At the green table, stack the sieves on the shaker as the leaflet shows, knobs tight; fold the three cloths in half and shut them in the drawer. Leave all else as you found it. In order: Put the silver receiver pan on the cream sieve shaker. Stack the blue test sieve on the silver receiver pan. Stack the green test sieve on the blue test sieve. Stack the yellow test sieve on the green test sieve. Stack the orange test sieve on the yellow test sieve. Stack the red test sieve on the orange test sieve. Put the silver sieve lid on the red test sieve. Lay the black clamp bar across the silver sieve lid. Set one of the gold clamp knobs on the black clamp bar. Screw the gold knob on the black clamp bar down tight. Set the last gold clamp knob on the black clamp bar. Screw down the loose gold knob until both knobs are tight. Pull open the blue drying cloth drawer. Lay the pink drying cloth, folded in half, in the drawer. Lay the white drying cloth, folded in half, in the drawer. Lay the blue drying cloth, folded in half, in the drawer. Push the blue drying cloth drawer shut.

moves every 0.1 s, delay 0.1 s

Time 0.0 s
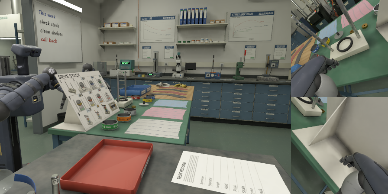C510 R392567530500600500600500503096t515488623i521606624m504606625r487607622l472604602e330558469 L415562627500600500400500497096t515512623i521394624m504394625r487393622l472396602e360541696

hold
R499499502 L497500502
R497499505 L492500505
R493498512 L484500509
R489496518 L475500514
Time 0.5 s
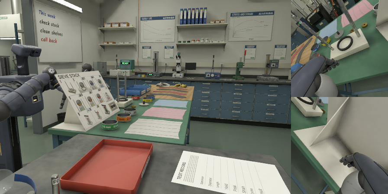C510 R391567531500600500600500503096t515488623i521606624m504606625r487607622l472604602e331558469 L413562629500600500400500497096t515512623i521394624m504394625r487393622l472396602e359541698

R486494522e515495508 L470500517
R485494523e514487508 L468500519
R485495524e513482507 L467499519
R486495524e512479506 L467499518
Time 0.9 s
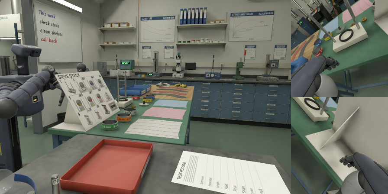C510 R385564541500600500600500503096t515488623i521606624m504606625r487607622l472604602e337555472 L399562636501600500400501497096t515512623i521394624m504394625r487393622l472396602e353542707

R486495523e513480508 L468500518
R487495522e513482510 L469500518
R489497518e511485509 L475500514
R492498512e507488507 L483500509
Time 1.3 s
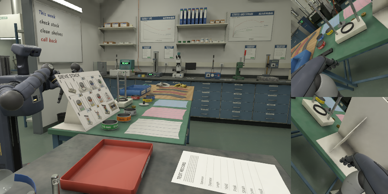C510 R379562551500600500600500503096t515488623i521606624m504606625r487607622l472604602e343546476 L385562644501600500400501496096t515512623i521394624m504394625r487393622l472396602e344543716

R496498506 L492500504
L497500501
hold
hold
hold
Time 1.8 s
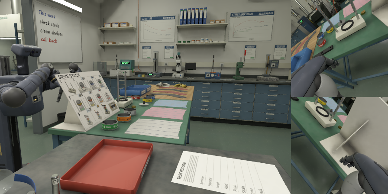C510 R378562554500600500600500503096t515488623i521606624m504606625r487607622l472604602e345543478 L382562646500600500400500497096t515512623i521394624m504394625r487393622l472396602e340543719

R500498500 L500497500
R500494500e500493500 L500493500e500493499
R500489500e499488500 L500489500e500487500
R500485500e499484499 L500485500e500484500
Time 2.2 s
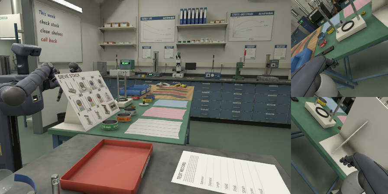C510 R378560554500600500600500503096t515488623i521606624m504606625r487607622l472604602e345542478 L382560646500600500400500497096t515512623i521394624m504394625r487393622l472396602e340541719

R500481500e500481500 L500482500e500481500
R500478500e500478500 L500478500e500478500
R500475500e500476500 L500475500e500476500
R499473500e501476501 L500473500e501476499
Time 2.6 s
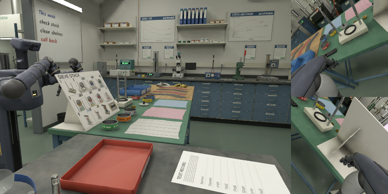C510 R378551554500600500600500503096t515488623i521606624m504606625r487607622l472604602e345534478 L382550646500600500400500497096t515512623i521394624m504394625r487393622l472396602e340533719

R499474500e501477501 L500475500e501477499
R500478500e500479500 L500478500e500478500
R500480500e500480500 L499480500e500480500
R500481500e500481500 L499481500e500481500
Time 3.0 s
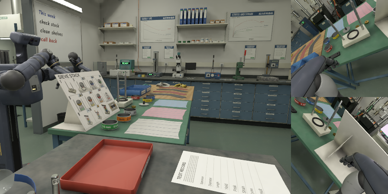C510 R378540554500600500600500503096t515488623i521606624m504606625r487607622l472604602e345523478 L382540646500600500400500497096t515512623i521394624m504394625r487393622l472396602e340522719

R500480500e500481500 L500480500e500481500
R500484500e500484500 L500484500e500484500
R500485500e500485500 L500485500e500485500
R500485500e500484500 L500484500e500484500
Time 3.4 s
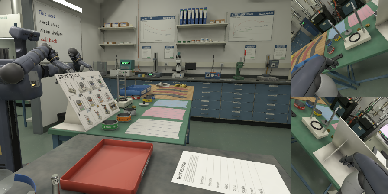C510 R378532554500600500600500503096t515488623i521606624m504606625r487607622l472604602e345515478 L382532646500600500400500497096t515512623i521394624m504394625r487393622l472396602e340514719

R500483500e500482500 L500482500e500482500
R500480500e500480500 L500480500e500480500
R500480500e500480500 L500480500e500480500
R499480500e500480500 L500480500e500480500
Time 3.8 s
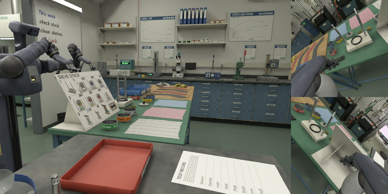C510 R378523554500600500600500503096t515488623i521606624m504606625r487607622l472604602e345507478 L382523646500600500400500497096t515512623i521394624m504394625r487393622l472396602e340506719

R499481500e500480500 L500481500e500480500
R500478500e500479500 L499479500e500479500
R500479500e500480500 L499480500e500480500
R500480500e500480500 L500480500e500480500
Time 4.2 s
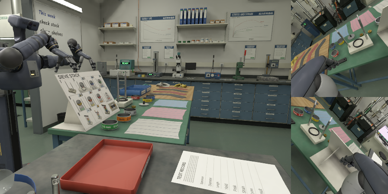C510 R378514554500600500600500503096t515488623i521606624m504606625r487607622l472604602e345498478 L382514646500600500400500497096t515512623i521394624m504394625r487393622l472396602e340497719

R500480500e500479500 L500479500e500479500
R500479500e500478500 L500478500e500478500
R500478500e500478500 L500478500e500478500
R500478500e500478500 L500479500e500478500
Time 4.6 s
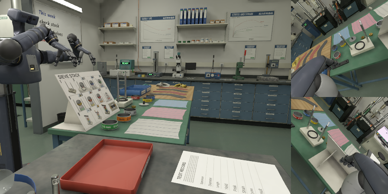C510 R378505554500600500600500503096t515488623i521606624m504606625r487607622l472604602e345489478 L382505646500600500400500497096t515512623i521394624m504394625r487393622l472396602e340488719

R500479500e500479500 L500479500e500479500
R500480500e499480500 L500480500e500479501
R500482500e499481499 L500482500e500481500
R499485500e499482499 L500485500e499483501
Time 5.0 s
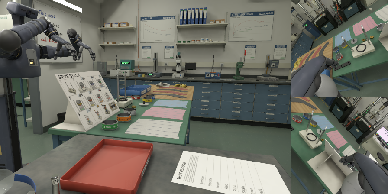C510 R378496554500600500600500503096t515488623i521606624m504606625r487607622l472604602e345479478 L382496646500600500400500497096t515512623i521394624m504394625r487393622l472396602e340478719

R499490500e499487499 L500490500e499487501
R500494500 L500494500
hold
L500499500
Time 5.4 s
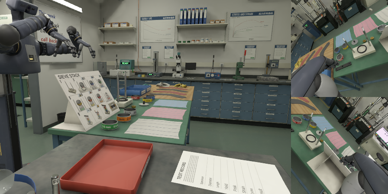C510 R377492554500600500600500503096t515488623i521606624m504606625r487607622l472604602e345473478 L382492646500600500400500497096t515512623i521394624m504394625r487393622l472396602e340473719

hold
hold
hold
B500500503
B500500510
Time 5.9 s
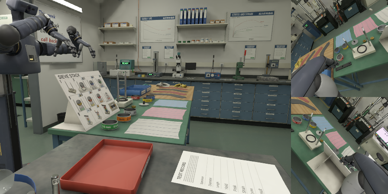C510 R378492554500600500600500503096t515488623i521606624m504606625r487607622l472604602e345473478 L382492646500600500400500497096t515512623i521394624m504394625r487393622l472396602e340473719

B500500518
B500500526
B500500534
B500500541
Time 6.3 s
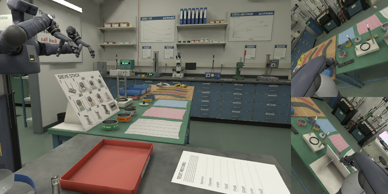C510 R380492560500600500600500510096t515488623i521606624m504606625r487607622l472604602e351473481 L379492653500600500400500490096t515512623i521394624m504394625r487393622l472396602e334473722

R500500501 L499499501 B500500547
B500500553
L499500501 B500500560
R500499501 B500500565
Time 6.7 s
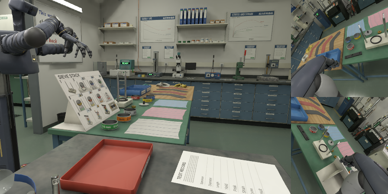C510 R385492577500600500597500525096t515488623i521606624m504606625r487607622l472604602e367474494 L369492668500600500403500475096t515512623i521394624m504394625r487393622l472396602e315473730

B500500569
B500500572
B500500576
R499500500 B500500578
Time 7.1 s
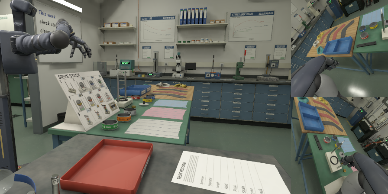C510 R387492602500600500589500545096t515488623i521606624m504606625r487607622l472604602e387473516 L351492688500600500411500455096t515512623i521394624m504394625r487393622l472396602e286473736

B500500580
B500500581
B500500581
L499499500 B500500580
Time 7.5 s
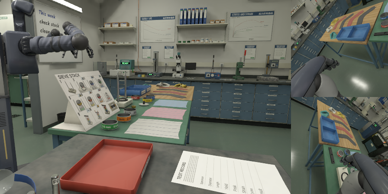C510 R382492630500600500575500566096t515488623i521606624m504606625r487607622l472604602e403473547 L326492704500600500425500434096t515512623i521394624m504394625r487393622l472396602e252473734

B500500579
B500500577
L500500500 B500500573
B500500569
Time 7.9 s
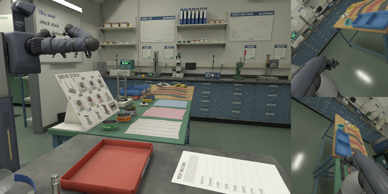C510 R371492655500600500557500582096t515488623i521606624m504606625r487607622l472604602e412473580 L299492714500600500443500418096t515512623i521394624m504394625r487393622l472396602e219473725

B500500564
B500500559
B500500554
B500500548
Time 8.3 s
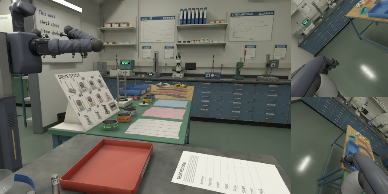C510 R358492673500600500540500592096t515488623i521606624m504606625r487607622l472604602e413473608 L276492716500600500460500408096t515512623i521394624m504394625r487393622l472396602e194473711

B500500540
R501500499 L501500500 B500500533
B500500526
L502499499 B500500518
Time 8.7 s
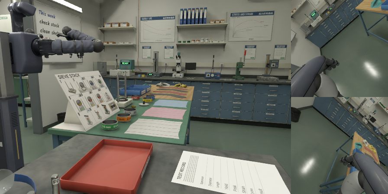C510 R348492682500600500529500596096t515488623i521606624m504606625r487607622l472604602e410473626 L262492716500600500471500404096t515512623i521394624m504394625r487393622l472396602e180473700

R501500499 B500500510
L501500500
L501500500
hold
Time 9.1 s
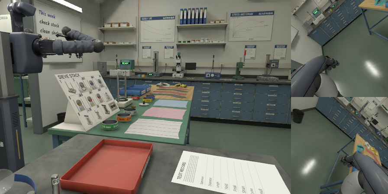C510 R346492684500600500526500596096t515488623i521606624m504606625r487607622l472604602e409474631 L259492715500600500474500403096t515512623i521394624m504394625r487393622l472396602e177473697

hold
hold
hold
B502500500
B506500500
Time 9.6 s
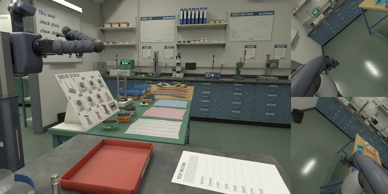C510 R346492684500600500526500596096t515488623i521606624m504606625r487607622l472604602e409474630 L259492715500600500474500404096t515512623i521394624m504394625r487393622l472396602e177473697

B510500500
B513500500
B516500500
B519500500
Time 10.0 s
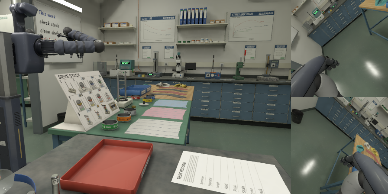C510 R348492688500600500526500596096t515488623i521606624m504606625r487607622l472604602e410474634 L260492720500600500474500404096t515512623i521394624m504394625r487393622l472396602e178473701

B523500500
B526500500
B529500500
B532500500
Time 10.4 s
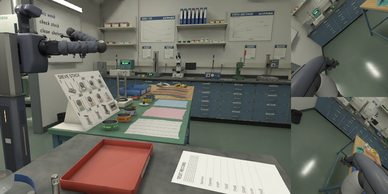C510 R350492698500600500526500596096t515488623i521606624m504606625r487607622l472604602e413474644 L263492730500600500474500404096t515512623i521394624m504394625r487393622l472396602e181473710

B535500500
B538500500
B541500500
B544500500
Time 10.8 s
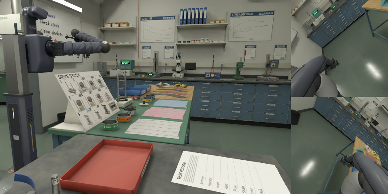C510 R355492714500600500526500596096t515488623i521606624m504606625r487607622l472604602e417474659 L267492746500600500474500404096t515512623i521394624m504394625r487393622l472396602e185473725

B547500500
B549500500
B551500500
B554500500
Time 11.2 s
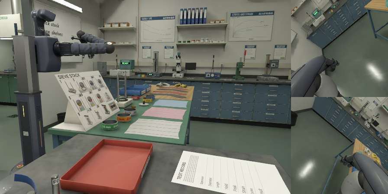C510 R360492735500600500526500596096t515488623i521606624m504606625r487607622l472604602e422474679 L273492766500600500474500404096t515512623i521394624m504394625r487393622l472396602e190473745

B557500500
B558500500
B560500499
B563500499
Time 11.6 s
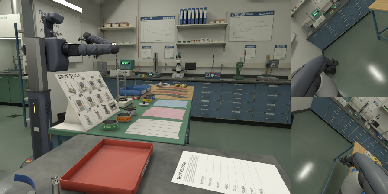C510 R367492760500600500526500596096t515488623i521606624m504606625r487607622l472604602e429474703 L280492791500600500474500404096t515512623i521394624m504394625r487393622l472396602e197473769

B565500500
B566500500
B567500500
B568500500
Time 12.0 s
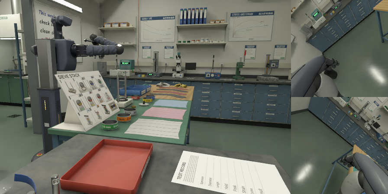C510 R375492788500600500526500596096t515488623i521606624m504606625r487607622l472604602e436474730 L288492819500600500474500404096t515512623i521394624m504394625r487393622l472396602e205473797

B570500500
B571500500
B572500500
B573500499
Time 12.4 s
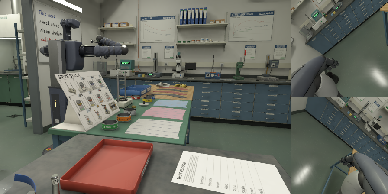C510 R383492818500600500526500596096t515488623i521606624m504606625r487607622l472604602e445474760 L296492850500600500474500404096t515512623i521394624m504394625r487393622l472396602e213473827

B574500499
B574500500
B574500500
B575500500
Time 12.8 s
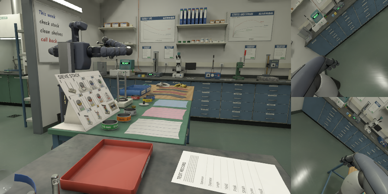C510 R392492850500600500527500596096t515488623i521606624m504606625r487607622l472604602e453474792 L305492882500600500473500404096t515512623i521394624m504394625r487393622l472396602e222473859

B575500500
B574500500
B574500499
B574500499
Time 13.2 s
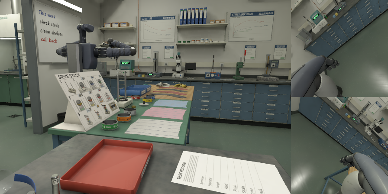C510 R401492882500600500527500596096t515488623i521606624m504606625r487607622l472604602e462474824 L314492914500600500473500404096t515512623i521394624m504394625r487393622l472396602e231473892

B573500500
B572500500
B571500500
B571500500
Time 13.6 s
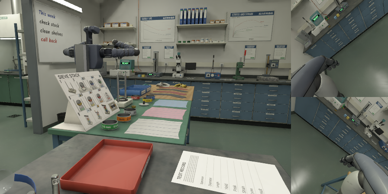C510 R410492914500600500527500596096t515488623i521606624m504606625r487607622l472604602e471474856 L323492946500600500473500404096t515512623i521394624m504394625r487393622l472396602e239473923

B570500500
B568500500
B566500500
B564500499
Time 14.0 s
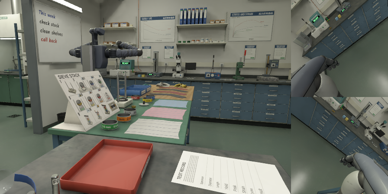C510 R418492944500600500527500596096t515488623i521606624m504606625r487607622l472604602e479474886 L331492976500600500473500404096t515512623i521394624m504394625r487393622l472396602e248473954

B563500499
B561500500
B559500500
B557500500
